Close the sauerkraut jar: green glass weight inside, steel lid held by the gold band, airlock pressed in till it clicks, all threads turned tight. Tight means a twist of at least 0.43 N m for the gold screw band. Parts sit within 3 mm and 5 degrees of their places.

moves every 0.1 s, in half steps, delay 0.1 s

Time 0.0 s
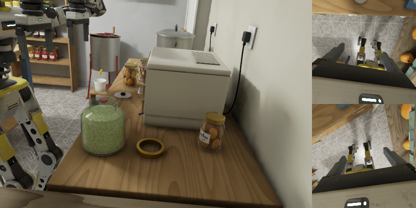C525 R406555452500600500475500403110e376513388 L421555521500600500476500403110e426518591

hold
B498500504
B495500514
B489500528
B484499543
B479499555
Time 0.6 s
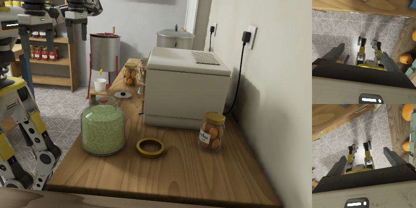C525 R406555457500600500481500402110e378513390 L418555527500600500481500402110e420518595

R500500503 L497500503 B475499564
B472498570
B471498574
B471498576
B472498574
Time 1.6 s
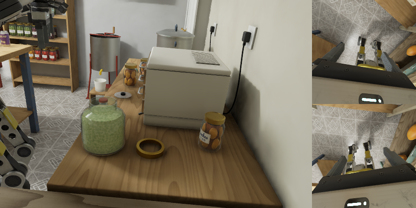C525 R394555493500600500526500404110e400513423 L373555560500600500527500404110e342519623

B497500511
R502500499 L503500497 B506500506
B518501511
B531501521
L503502503 B543501530
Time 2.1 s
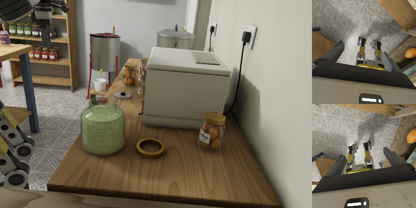C525 R397554499500600500533500406110e405513428 L371554565500600500533500406110e336518625

B552501536
B559502541
B563503544
B565503545
L500500503 B564503544
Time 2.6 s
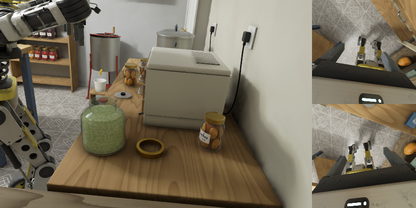C525 R421554520500600500545500410110e440513452 L387554582500600500545500411110e346518638

B559502541
B552502536
B543501530
B533501523
B520500514
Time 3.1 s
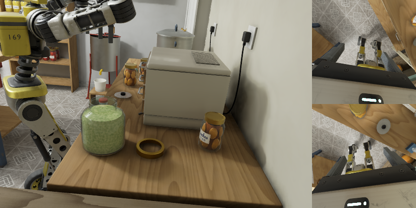C525 R447555550500600500558500418110e474513483 L404555606500600500558500418110e353519653

L499500496
hold
hold
R500500500
hold
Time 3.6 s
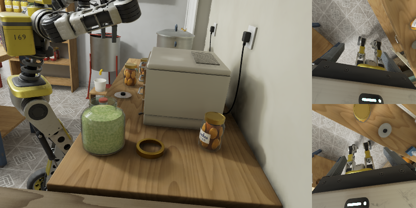C525 R449554553500600500559500419110e479513488 L405555608500600500559500419110e355519656

hold
R501502504500500500497
R508516529503498497500
R517532556506496495496
R524546578508496491500
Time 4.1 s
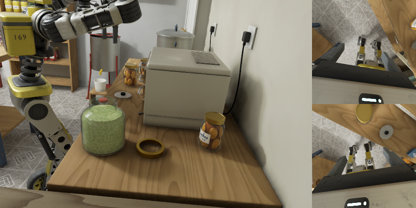C525 R450557557501600502560501420103e479513490 L405555608500600500559500419110e355519656

R528552588510496490496
R527554594510494490500
R528554595510494490496e497516564
R529554597511494488500
R531554596511494488496
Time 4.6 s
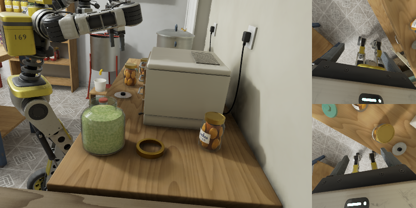C525 R456569578508599508563501422095e480518507 L405555608500600500559500419110e355518656

R530554594511494488500
R528552595511494488496
R528552595511494488500
R528554595511494488496
R531554596511496488500
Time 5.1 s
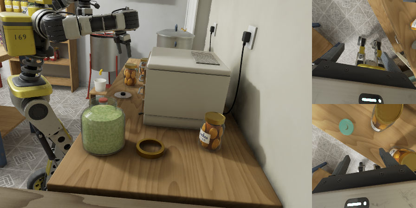C525 R465585606518597519567501426083e476526525 L405555608500600500559500419110e355518656

R531552596511496488496
R528552595511494488500
R527552594511494488497
R527546584508496488500
R522538569507496489500
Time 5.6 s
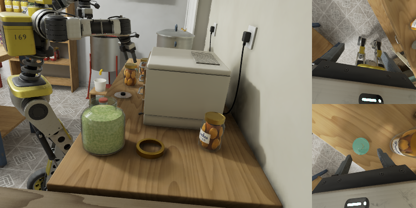C525 R472599630526592527571501429076e466536542 L405555608500600500559500419110e355518656

R513522541
hold
R503498503
hold
hold
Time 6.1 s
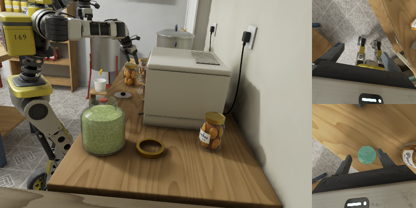C525 R475603638529591530572500430076e459541550 L405555608500600500559500419110e355518656

R499514496502500499471
R501528492502500499470
R501532492
R500526497
R500524497
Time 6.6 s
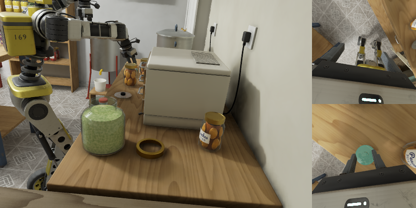C525 R475607636530590531572500430046e460543549 L405555608500600500559500419110e355519656

R500522500
R500516500
hold
hold
R500498500500500500460
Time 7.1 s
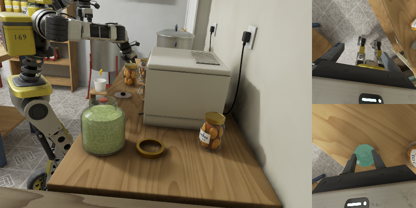C525 R475612636530590531572500430046e459545549 L405555608500600500559500419110e355519656

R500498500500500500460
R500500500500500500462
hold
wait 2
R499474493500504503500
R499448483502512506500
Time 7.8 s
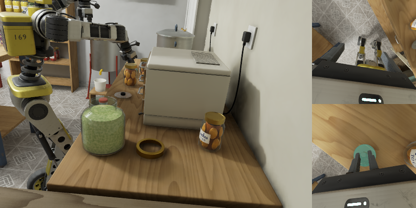C525 R475611636530590531572500430023e459545549 L405555608500600500559500419110e355519656

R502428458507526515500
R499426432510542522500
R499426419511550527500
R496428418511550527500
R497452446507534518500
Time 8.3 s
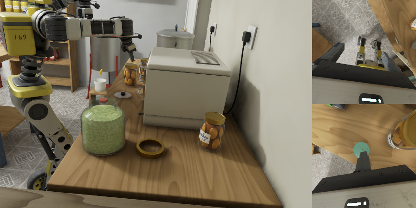C525 R474595623525592529549514414000e471535536 L405555608500600500559500419110e355519656

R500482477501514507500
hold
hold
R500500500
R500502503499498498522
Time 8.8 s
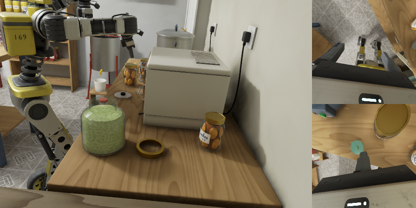C525 R474588616522593529534520408000e475532530 L405555608500600500559500419110e355519656

R501514520497494493500
R500528538492490486540
R500540554488484482532
R501544561488482479530
R501540556489484480500
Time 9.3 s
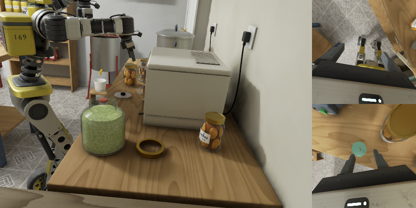C525 R474594623528593525542512410054e469534539 L405555608500600500559500419110e355518656

R500532544489486483500
R500516526494492489500
hold
hold
R502500499
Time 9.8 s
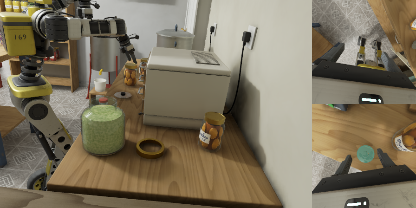C525 R474600633536591521551500414076e459538550 L405555608500600500559500419110e355518656

R500504500500500500475
R500522500
R502538499500500500470
R503540500
R500534500
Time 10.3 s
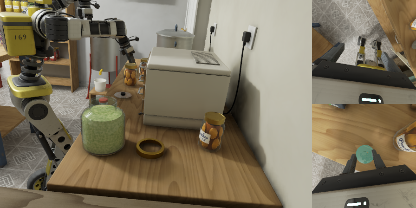C525 R474604633536591521551500414046e459540550 L405555608500600500559500419110e355519656

R500528500
R500526500
R500516500
hold
hold
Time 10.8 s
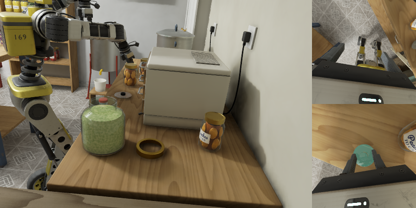C525 R475612633536591521551500414046e458545551 L405555608500600500559500419110e355519656

R500500500500500500460
R500500500500500500460
R500500500500500500460
R500502500500500500477
hold
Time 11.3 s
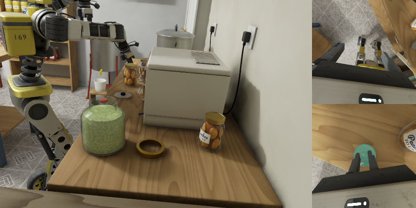C525 R474611633536591522551500414023e458544551 L405555608500600500559500419110e355518656

hold
R498478491501504502500
R494454477504510505500
R490438449509526511500
R480442421512540518500
R477444408515548521500
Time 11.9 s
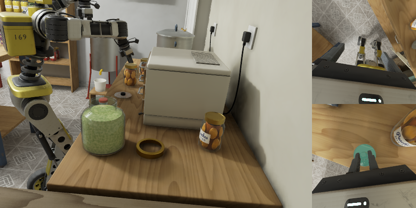C525 R473604627535591521543505410023e464539545 L405555608500600500559500419110e355519656

R475446405513548523500
R473446406513548523500
R474446408512550521500
R476446406510550522500
R476446406510550522500
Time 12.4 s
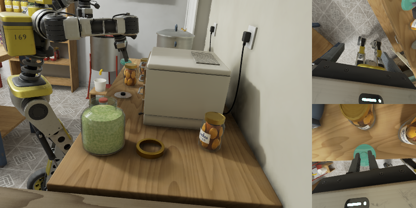C525 R467590603526594521499522402023e477531524 L405555608500600500559500419110e355519656

R475446405509550521500
R475446405508552522500
R475446405505552522500
R476446406505550522500
R476446406505550522500
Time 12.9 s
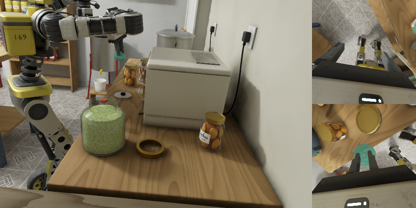C525 R460576578516597519451524416023e482527502 L405555608500600500559500419110e355519656

R476446406504552520500
R475446405504552520500
R473446406502552522500
R476448404499552521500e474482408
R481452403499552521500
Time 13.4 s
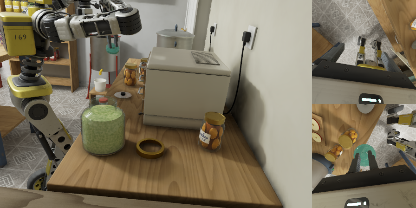C525 R453562553506598518416515449023e480523479 L405555608500600500559500419110e355519656

R485460399499554521500
R489466394498556523500
R493474393495556522500
R497482392495556522500
R504492391494556521500
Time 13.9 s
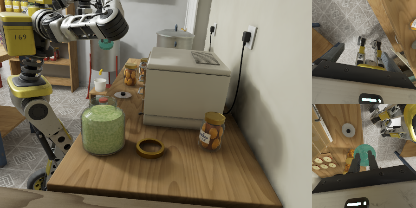C525 R450552528497599517400498490023e469525452 L405555608500600500559500419110e355519656

R510498392494554521500
R511502406494546518500
R513506420493538513500
R515510429493534513500
R516512428493536513500e420506459 Le500500500
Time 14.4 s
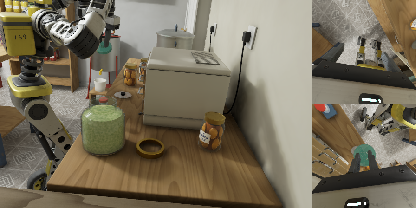C525 R452552500487598515410482539023e449537432 L405555608500600500559500419110e355519656

R515512423493536513500e409484458
R514512419490538513500e407472465 Le500500500
R518514411489542514500e409472473
R522516400487546516500e415460484
R523516394485548517500e421444492
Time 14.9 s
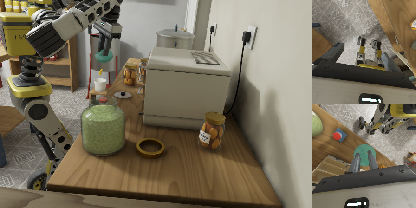C525 R456556479479597514432475569023e426535422 L405555608500600500559500419110e355519656

R520518394485550517500e432430501
R521518396484550515500e450420512
R523518394483548517500e472414520
R523518394481548518500e497416525
R523520394480548516500e517428527
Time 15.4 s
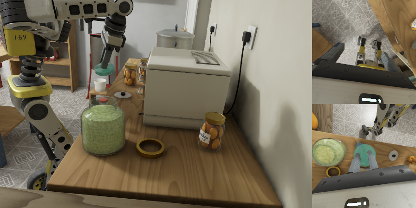C525 R462560451469594512473479594023e410516423 L405555608500600500559500419110e355519656

R523520394479548515500e531456519
R522518397480546514500e544472516
R521518408482540512500e551480515
R516514428483532511500
R508508462491518508500
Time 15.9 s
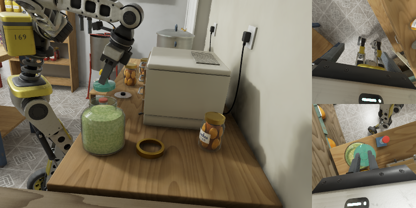C525 R468565423461591511517495599023e419504429 L405555608500600500559500419110e355519656

R501504489
hold
hold
hold
R501512494501500502500e510498502
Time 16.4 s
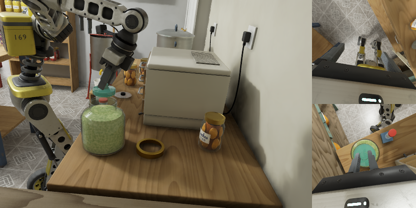C525 R469566418459591510524500597023e422504429 L405555608500600500559500419110e355519656

R498526488501500504500e521496506
R500534490501500504500e521502504
R500538497
R500538500
R500538500
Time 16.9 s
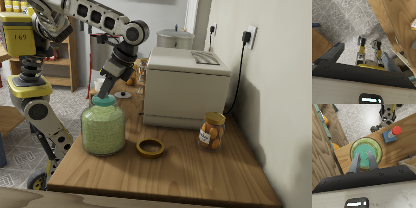C525 R469573417457589511524500597023e425505430 L405555608500600500559500419110e355519656

R500536500
R498534501501500502500
R500520500
R501506502
hold
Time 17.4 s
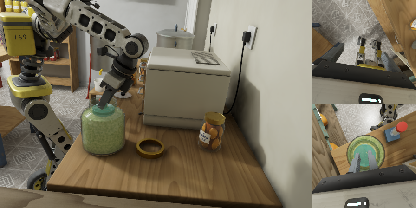C525 R468581417456589511525500597023e427507429 L405555608500600500559500419110e355519656

hold
R500504500500500500517
hold
hold
R501502502
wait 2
R501474504
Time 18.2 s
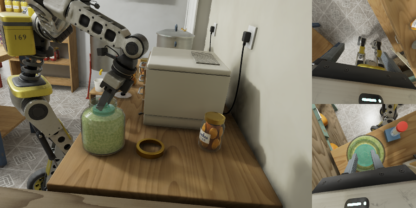C525 R468582417456589511525500597040e428508429 L405555608500600500559500419110e355519656

R502448512502496499500
R500442541507476489500
R502452576511456481500
R504462597512444477500
R505470604514440479500
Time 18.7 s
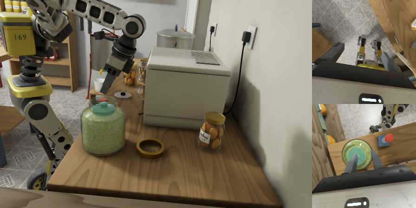C525 R469570428463592507503494600040e421502430 L405555608500600500559500419110e355519656

R503474606512436480500e471502495
R503476606509436480500e481510492
R504482607509434480500
R505492609508430481503
R505506609503428482500
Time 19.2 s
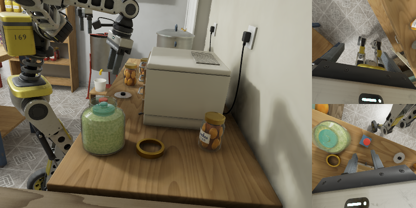C525 R470564456480598497445491583040e415502429 L405555608500600500559500419110e355518656

R505516609500428484506
R506528606497428487500
R506540600494428487507
R505552596493430488500
R506558590492434491506
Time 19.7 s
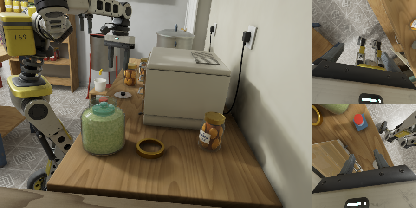C525 R471571483499599486405503531056e431509430 L405555608500600500559500419110e355519656

R504550572492448493500
R503540552493462495500
R501534540492470496500
R502534537493472498507e558640546
R503536542493470498500e546596553
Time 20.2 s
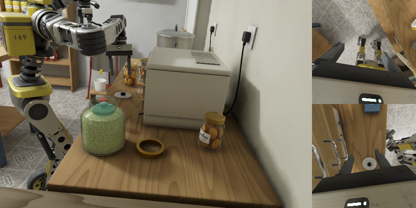C525 R472583499510598481401508489069e457536438 L405555608500600500559500419110e355519656

R504536546489466496500e545550556
R502538547489464496500e542526559
R502540550487462497506e541518557
R501550558483456498500e545522572
R503556567480450498505e546522586
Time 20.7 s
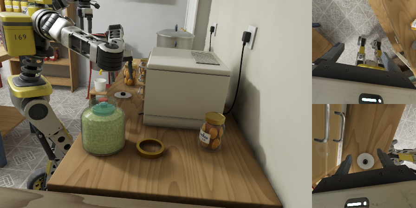C525 R473593512520595476410508457075e468552452 L405554608500600500559500419110e355518656

R503556567479450499500e539522587
R501550558482456499500e529518577
R500532536490474500500
R500512513496490501500
hold
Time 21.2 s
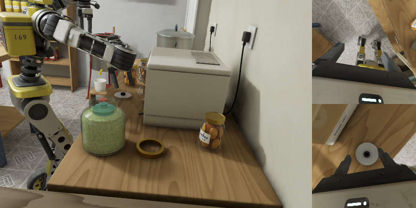C525 R473604526530591470430500429080e477557473 L405555608500600500559500419110e355519656

hold
R496516495502502499479e499494493
R494530492502500499470e499492493
R495532494500500500500e501494494
R496530495e500498497
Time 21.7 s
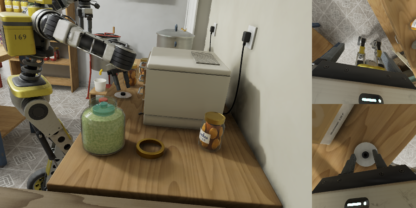C525 R473608525531590470431500428050e477556472 L405555608500600500559500419110e355518656

R499526498e502498499
R500522500e501500502
R500514500e501498502
hold
hold
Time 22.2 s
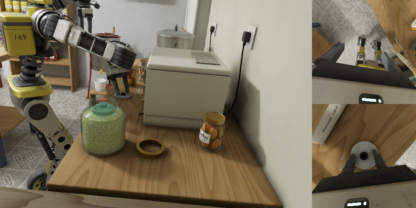C525 R472614524531590470430500428050e477556473 L405555608500600500559500419110e355519656

R500498500500500500460
R500498500500500500460
R500500500500500500460
R500500500500500500477
hold
hold
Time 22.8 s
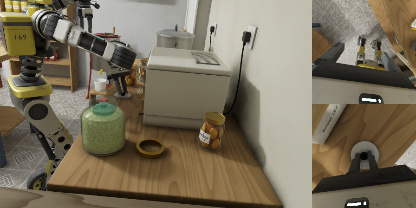C525 R472614524531590470430500428023e477555472 L405555608500600500559500419110e355518656

R501474494503504500500
R499450483504508502500e501460479
R497438461507520502500e492450452
R498436443510532502500e478452431
R497436433510536502500
